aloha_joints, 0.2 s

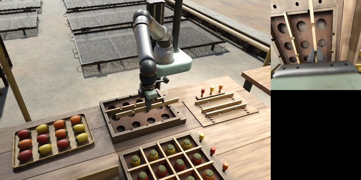R joints 58 49 41 74 -31 69 -104, 555 -349 98, 1 2 -100, 100 -2 0, 7. Torso joints 467. Base. Camera 1297 -694 802, -76 28 -59, 36 93 -1
[1.011, 0.858, 0.724, 1.294, -0.546, 1.196, -1.815, 0.07, 0.467, 0.000, 0.000, 0.000]

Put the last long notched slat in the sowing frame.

[1.040, 0.892, 0.710, 1.244, -0.553, 1.207, -1.879, 0.00, 0.467, 0.000, 0.000, 0.000]
